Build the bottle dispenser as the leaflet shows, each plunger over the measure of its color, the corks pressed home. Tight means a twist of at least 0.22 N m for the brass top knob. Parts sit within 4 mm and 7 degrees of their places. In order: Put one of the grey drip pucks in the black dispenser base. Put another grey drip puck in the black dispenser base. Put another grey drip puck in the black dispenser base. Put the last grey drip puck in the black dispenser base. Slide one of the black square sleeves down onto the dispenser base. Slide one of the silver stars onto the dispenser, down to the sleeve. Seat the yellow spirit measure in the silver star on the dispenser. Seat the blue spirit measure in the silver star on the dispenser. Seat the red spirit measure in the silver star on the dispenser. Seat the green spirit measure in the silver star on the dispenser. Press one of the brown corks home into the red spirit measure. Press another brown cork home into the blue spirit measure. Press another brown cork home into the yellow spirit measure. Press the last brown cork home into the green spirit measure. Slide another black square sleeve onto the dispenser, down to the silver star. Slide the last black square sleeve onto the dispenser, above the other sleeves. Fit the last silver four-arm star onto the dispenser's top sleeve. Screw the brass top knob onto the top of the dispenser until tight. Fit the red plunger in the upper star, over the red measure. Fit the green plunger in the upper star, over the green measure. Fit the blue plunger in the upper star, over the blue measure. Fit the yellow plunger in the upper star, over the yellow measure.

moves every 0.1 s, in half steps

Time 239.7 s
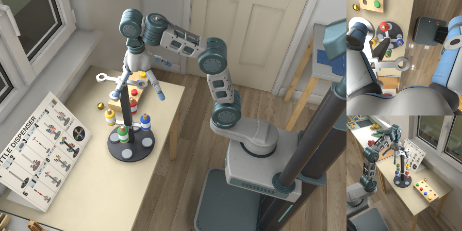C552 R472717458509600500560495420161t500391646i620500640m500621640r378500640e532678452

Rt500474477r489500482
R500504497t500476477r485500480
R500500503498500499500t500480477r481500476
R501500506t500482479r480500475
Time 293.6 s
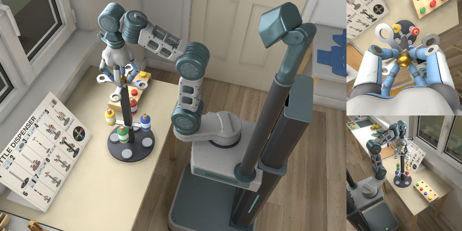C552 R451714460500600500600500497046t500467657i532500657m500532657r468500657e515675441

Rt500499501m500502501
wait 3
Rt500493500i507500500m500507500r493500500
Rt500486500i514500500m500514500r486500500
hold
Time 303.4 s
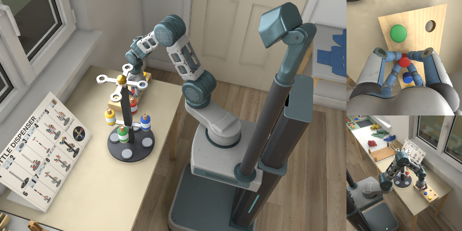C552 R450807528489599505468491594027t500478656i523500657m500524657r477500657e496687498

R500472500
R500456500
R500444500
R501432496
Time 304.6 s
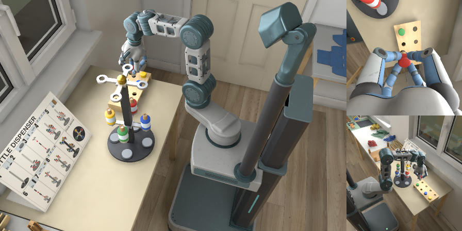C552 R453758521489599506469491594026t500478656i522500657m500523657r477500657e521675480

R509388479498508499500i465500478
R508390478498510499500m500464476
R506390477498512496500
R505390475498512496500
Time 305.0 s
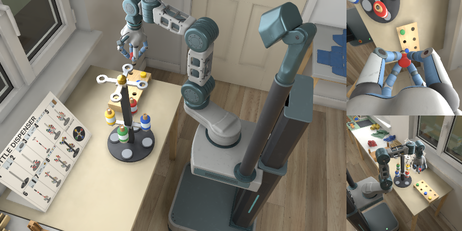C552 R456731516490599506476492597026t500478656i522500657m500523657r477500657e524675476

R503392468498512499500
R502398457498512499500
R499406442500512497500
R494426422500510497500
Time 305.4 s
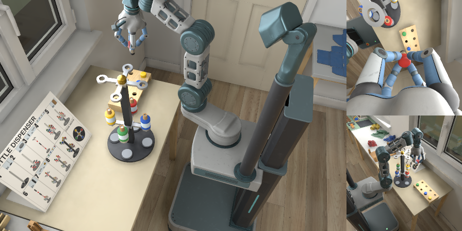C552 R456712509490599506483493598026t500478656i522500657m500523657r477500657e519675471

R491450404498510499500
R492470400498508499500e495500465
R492484406e500500469
R494496425498502499500
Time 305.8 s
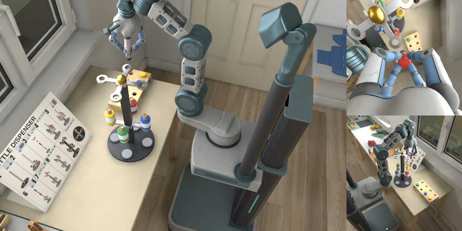C552 R455702487492599507489493599026t500478656i522500657m500523657r477500657e518675464

R495504446498502499500
R496504471
R497502487t500520490i469500481m499467480r533500480
Rt500515493i475501486m499473485r526501485
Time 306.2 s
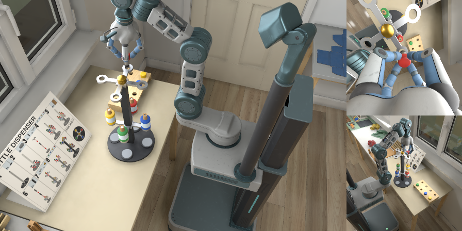C552 R454702480492600506490493599026t500478656i522500657m500523657r477500657e518675461

R500500500m499473485
Rm499473485
Ri475501487m499474486
R502508501
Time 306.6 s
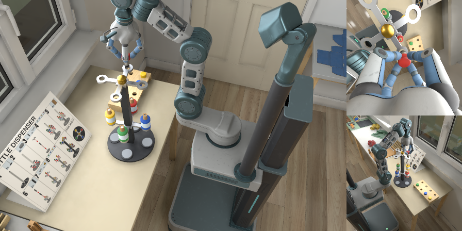C552 R454702480492600506490493599027t500478656i523500657m500523657r477500657e518675461

R502518501501500498500
R502526501503500500500
R500528500
R500530500t500517492i472501484m499471483r529501483
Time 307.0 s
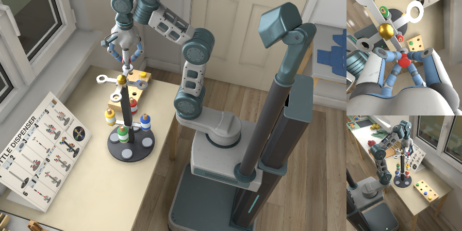C552 R454707480493599507490492599027t500478656i523500657m500523657r477500657e521675460

R500530500t500519490i469501481m499468480r532501480
R500528500t500517492i473501484m499471483r529501483
R500524500t500519491i470501482m499468481r532501481
R500514500t500521489i467501479m499465478r535501478
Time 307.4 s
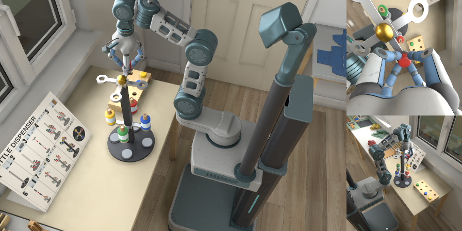C552 R454713480493599507490492599027t500478656i523500657m500523657r477500657e523675459

Rt500516492i473501485m499472484r528501484
Rt500515493i475501486m499473485r527501485
Rt500514493i476501487m499475486r525501486
Ri476501487m499475486r525501486
Rt500507497i488500494m499487494r513500494
Rt500501500i499500500m500499500r501500500
Rt500498500i502500500m500502500r498500500
Rt500496500i504500500m500504500r496500500
Rt500491500i508500500m500508500r492500500
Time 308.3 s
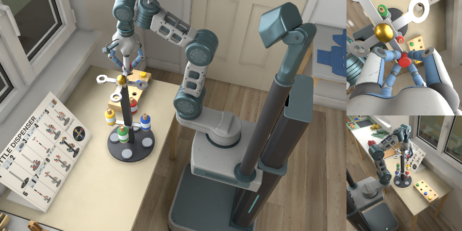C552 R454714480493599507490492599033t500474657i526500657m500527657r474500657e523675459

Rt500491500i509500500m500509500r491500500
Rt500494500i506500500m500506500r494500500
Rm500502500
Rt500500501
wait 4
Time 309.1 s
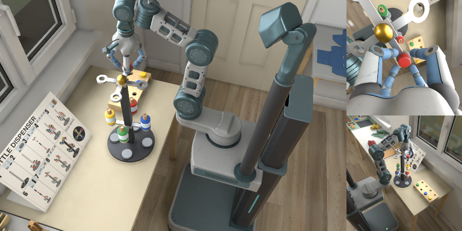C552 R454714480493599507490492599047t500467658i533500657m500533657r467500657e523675459

R500486500
R503472503
R515468510
R532474521t500498500i502500500m500501500r499500500
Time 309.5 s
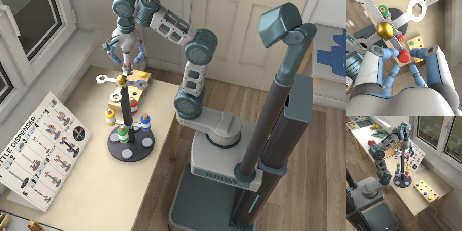C552 R455709481492599507490492599047t500467658i533500657m500533657r467500657e523675459

R553486539500502500500
R565502556500506500500
R560528568497514500500m500501500
R545552571496522502500
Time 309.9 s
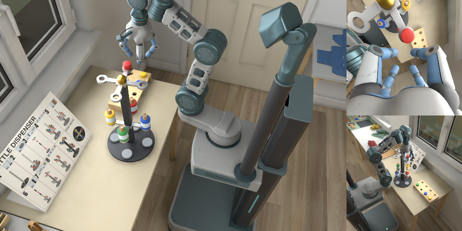C552 R466709490492599507493492599050t500465658i535500657m500534658r466500657e532676461

R523572566497528503500
R507584558497530503500
R493592546496532502500
R482596540496532502500
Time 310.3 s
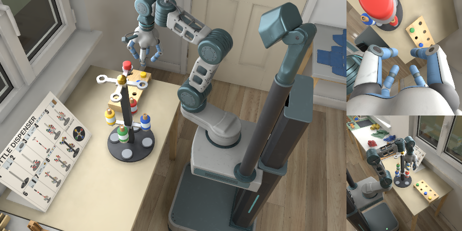C552 R470727504492600505517496599050t500465658i535500657m500535658r466500657e535676463

R473598532496534505500
R465598523496536505500
R462596518496536505500
R459598512496536505500
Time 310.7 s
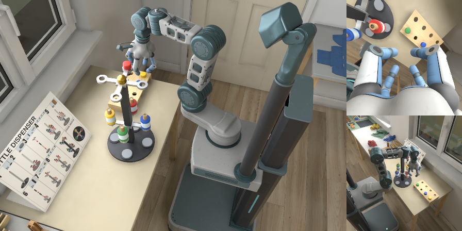C552 R463748510491600504541500591050t500465658i535500657m500535658r466500657e528675466

R457598508495536506500
R455598504495534506500
R455598504496532505500
R455598501495530503500
